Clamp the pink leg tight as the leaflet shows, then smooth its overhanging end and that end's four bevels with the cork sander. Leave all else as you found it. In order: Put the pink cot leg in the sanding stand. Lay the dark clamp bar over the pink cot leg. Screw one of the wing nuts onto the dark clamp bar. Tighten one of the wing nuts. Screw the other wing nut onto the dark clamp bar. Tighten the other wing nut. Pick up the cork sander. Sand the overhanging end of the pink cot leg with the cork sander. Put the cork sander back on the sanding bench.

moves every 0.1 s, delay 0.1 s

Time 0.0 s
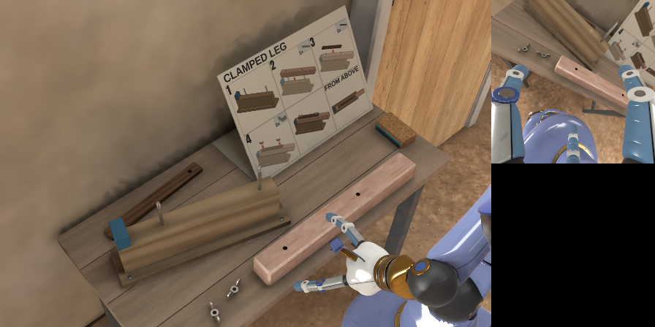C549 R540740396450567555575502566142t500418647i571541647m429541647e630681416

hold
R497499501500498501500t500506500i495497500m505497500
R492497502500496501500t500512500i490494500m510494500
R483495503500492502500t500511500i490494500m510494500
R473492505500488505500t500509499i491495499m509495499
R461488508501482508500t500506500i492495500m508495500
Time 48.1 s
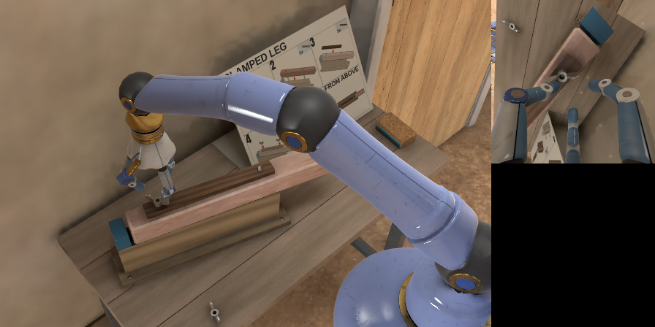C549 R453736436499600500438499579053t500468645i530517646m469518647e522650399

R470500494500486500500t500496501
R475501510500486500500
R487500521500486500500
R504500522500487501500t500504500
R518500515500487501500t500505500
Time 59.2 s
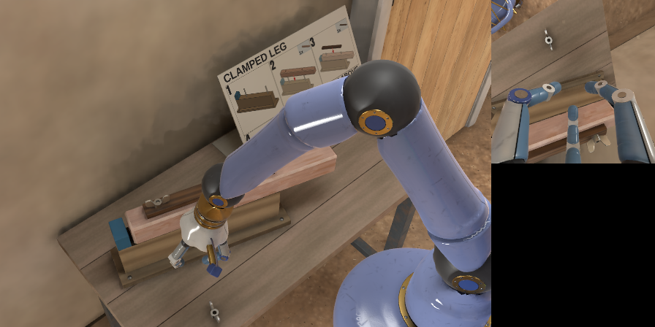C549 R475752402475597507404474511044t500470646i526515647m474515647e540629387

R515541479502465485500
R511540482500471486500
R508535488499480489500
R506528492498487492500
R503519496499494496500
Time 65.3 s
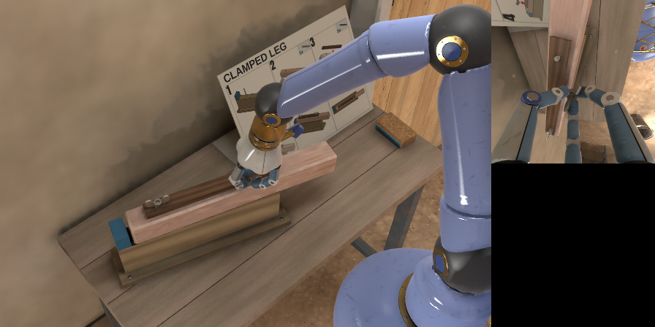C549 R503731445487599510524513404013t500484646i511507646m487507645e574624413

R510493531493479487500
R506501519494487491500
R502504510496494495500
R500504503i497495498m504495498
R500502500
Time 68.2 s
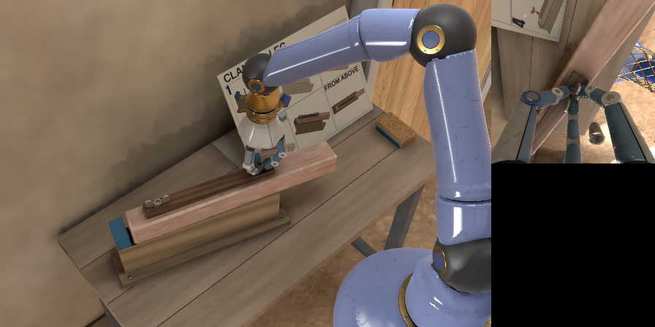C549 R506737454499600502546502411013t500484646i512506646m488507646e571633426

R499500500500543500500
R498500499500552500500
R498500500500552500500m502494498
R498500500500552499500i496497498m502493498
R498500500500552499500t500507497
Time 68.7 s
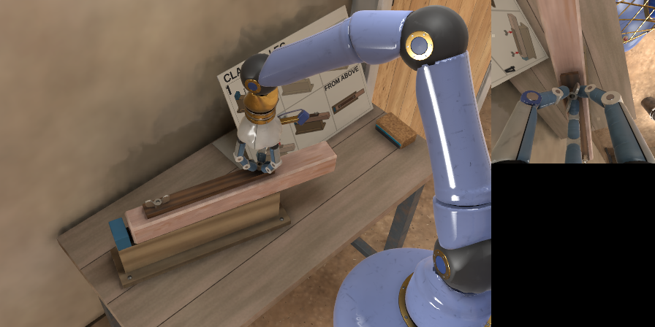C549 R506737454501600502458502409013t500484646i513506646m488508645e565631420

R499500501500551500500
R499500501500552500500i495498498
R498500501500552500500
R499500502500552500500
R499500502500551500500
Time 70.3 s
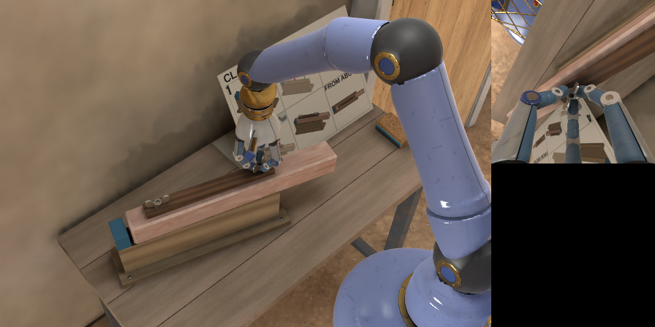C549 R505737455502600498424502564012t500484646i511505646m488507645e556629412

R500497501501500501500
Rm507490495
Rt500512494
Rt500509496i494497497m506493496
R501500500t500503499i498499499m502497499
R502501499502499501500t500499500i501500500m499500500
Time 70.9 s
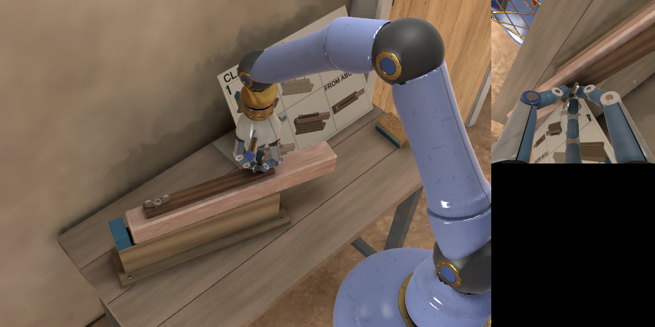C549 R505737455501600499424501565012t500483646i511505645m488507646e556629411

R502500498i501501500m499501500
R500499498t500498500i501501500m498501500
R498497497t500498500i502501500m497500500
R496496497t500494500i507503500m494502500
R493496497t500489500i512507501m488506500
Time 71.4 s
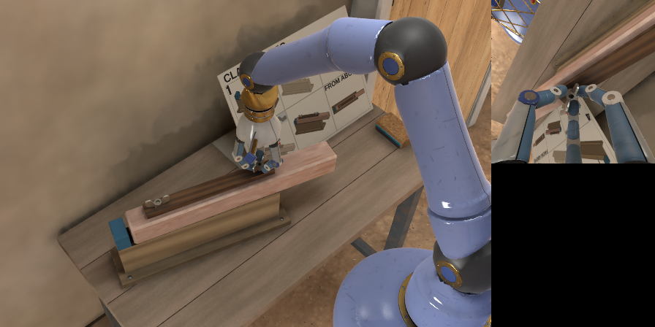C549 R505736454500600501424500564021t500480646i515507646m484509646e556628410

R491497499t500485500i515510501m484509500
R489498501i512508500m488507500
R488500502500499500500i507505500
R482500508500494501500m498501500
R479500515500489501500
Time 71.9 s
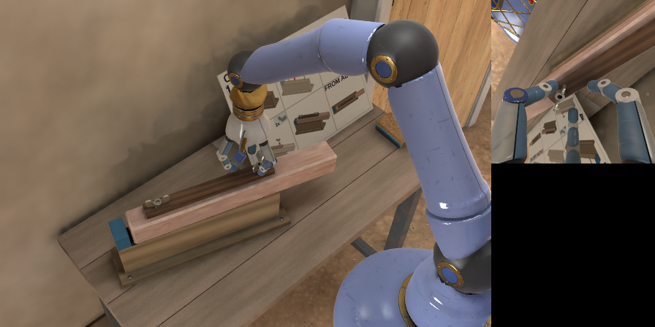C549 R498735455500600501421499561055t500464647i530517646m469518646e553630412

R488500522500487500500
R501500524500486500500
R516500515501486501500
R525500502501486501500t500503499
R521500484500486500500
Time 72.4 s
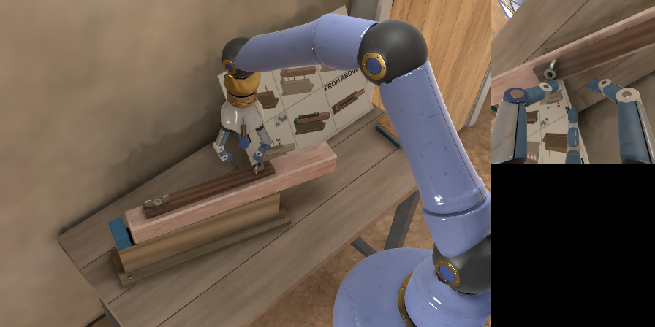C549 R500735462499600501408499540052t500468646i530517646m469518646e555632416

R510501472500485499500t500498501
R492501471500486500500t500497501
R479500478500486500500t500497501
R474500494500486500500t500498501
R477500510500487500500
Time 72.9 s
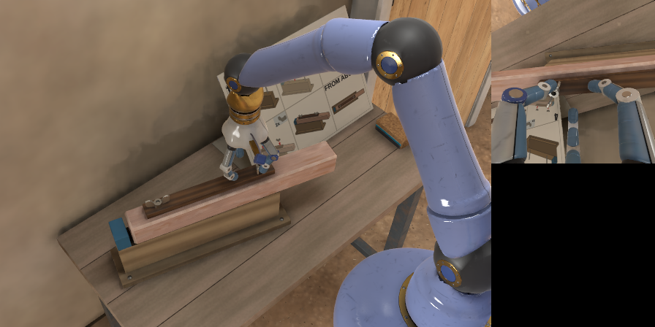C549 R495736452500600501401500513057t500461647i530517646m469518646e554631413

R491500519500486500500t500503500
R506500523500486500500t500505499
R520501513500486501500t500505499
R528501499500486501500e522489500
R523500482501486500500t500498500
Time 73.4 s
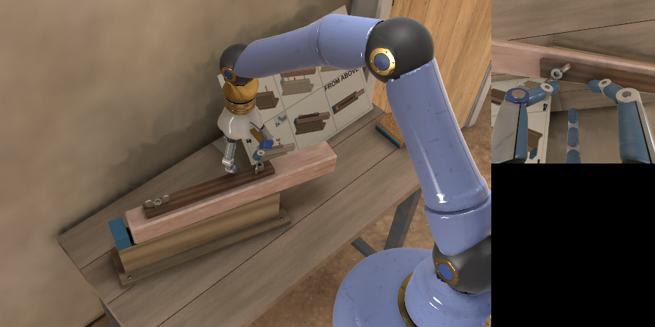C549 R499736458499600500401499487052t500469646i530517646m469518646e557632418

R511500471500486500500t500496500
R493500471500486499500t500496500
R480500480500487499500t500498500
R476500497499487500500
R480500511499486500500t500503500
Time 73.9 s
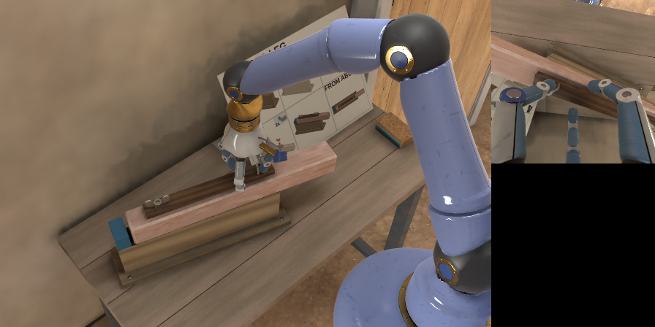C549 R496736447500600500408500462057t500460647i530517646m469518646e557630415

R495500521500486500500t500504500
R510500523501486501500t500504500
R524501512500486501500
R530501497500486500500
R523500481500486500500t500497501
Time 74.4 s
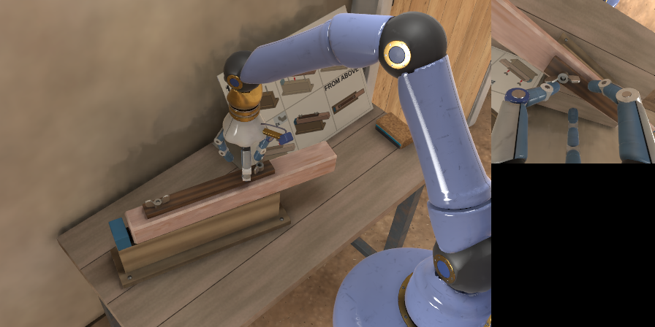C549 R501736453500600501421500439052t500468646i530517646m469518646e561630418

R511500471500486500500t500497501
R494500473500486500500t500498500
R481500483500487500500
R478500500499487499500
R482500514500486500500t500505499
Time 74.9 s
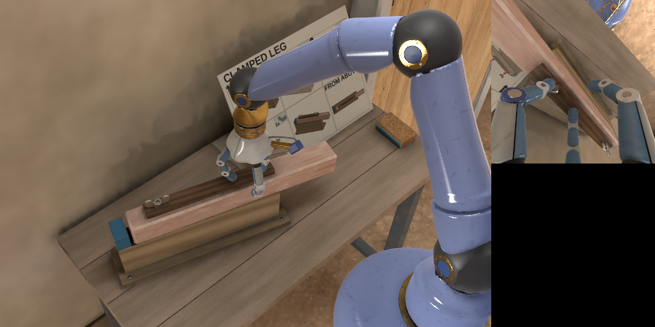C549 R499736444500600500439500420057t500461647i530517646m469518646e561629416

R496500523500486501500t500504499
R513501524500486500500t500502500
R526501512500486500500
R531500497500486500500t500496501
R523500481500486500500t500496501
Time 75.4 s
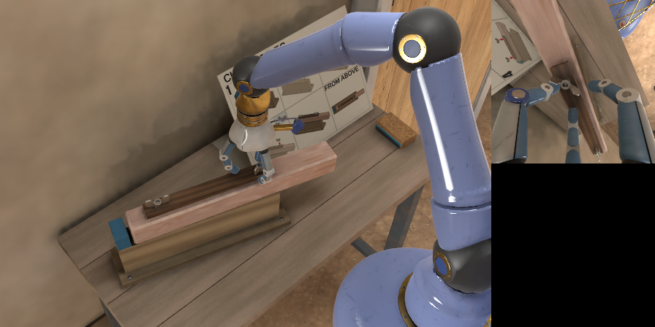C549 R505737450500600501463500407053t500466646i530517646m469518646e566629419

R510500473500486500500t500497500
R493500477500487500500
R481500487500487499500
R479500504500486500500t500504499
R484500518499486500500t500504499
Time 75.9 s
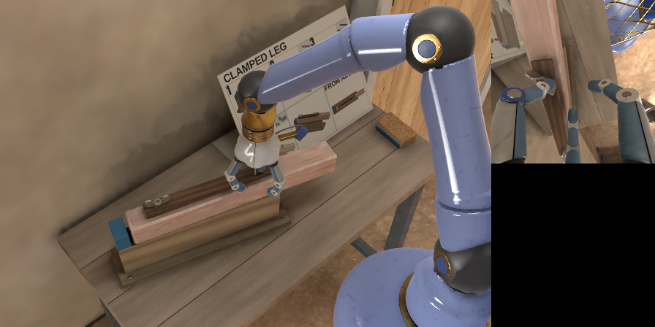C549 R503737442500600501488501401055t500463646i530517646m469518646e566628417

R499500525499486500500t500503500
R514501525500486501500
R524501514501486501500t500497501
R525500505501486500500t500496501
R514500506500485499500t500496501
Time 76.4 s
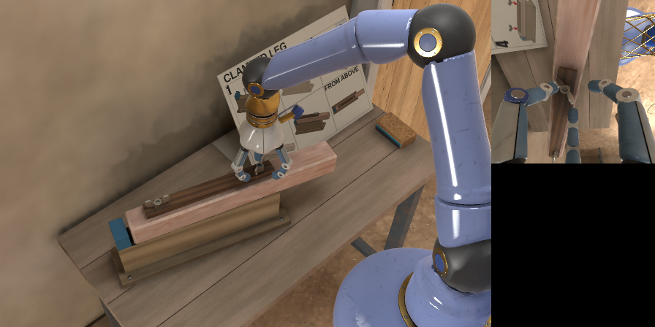C549 R509737451499600501515501401054t500465646i530517646m469518646e571630421

R503500510500484499500t500499500i498499500m502499500
R498500509500485500500i493496500m507496500
R499499504500488500500t500502500i499499500m501499500
R500499501500493500500t500512497i489494496m511494496
Rt500502500i498499500m501499500
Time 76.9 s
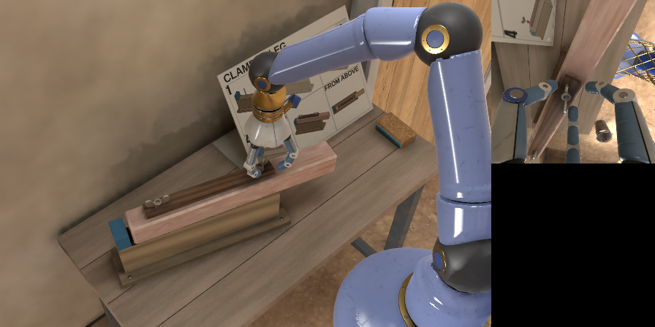C549 R509737454500600501538501408044t500468646i525514646m475515645e573632425

Rt500504501i498499501m502499501
Rt500502501i499500502m501500502
Rt500504500i498499501m503499501
Rt500504499i495497499m505497499
R500500500500501500500t500517494i480488490m520488490
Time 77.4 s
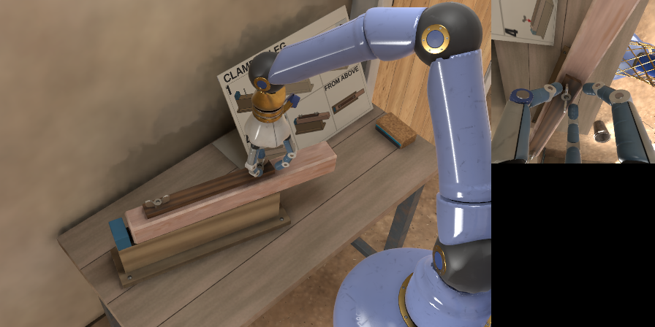C549 R509737454500600501538501408034t500473646i521512647m479513646e573632425

R500500499500514500500t500502500i501500500m500499500
R499500497500531500500t500497502m494503503
R498500495500544500500i510506504
R497500495500550500500t500497502
R495500496500552500500
